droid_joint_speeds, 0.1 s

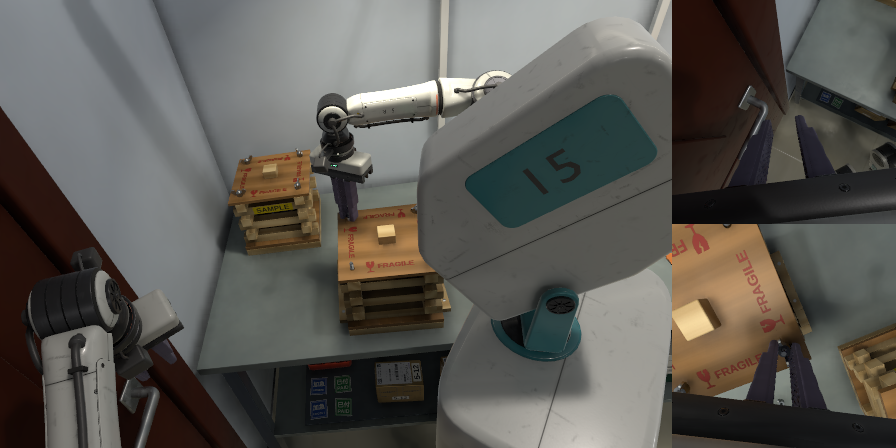R joints 132 31 -125 76 -54 89 121, 520 -236 218, 0 0 -100, 100 5 0, 15. L joints 130 52 -96 88 107 -94 18, 519 277 329, 36 -14 -92, -35 -94 0, 31. Torso joints 273. Base. Camera 53 352 846, 50 -57 -66, -82 -55 -14

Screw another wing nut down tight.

[0.01, 0.00, -0.01, 0.00, 0.02, 0.00, 0.18, 1.00, 0.00, 0.00, 0.00, 0.00, 0.00, 0.00, 0.00, 0.76, 0.000, 0.000, 0.000, 0.00]
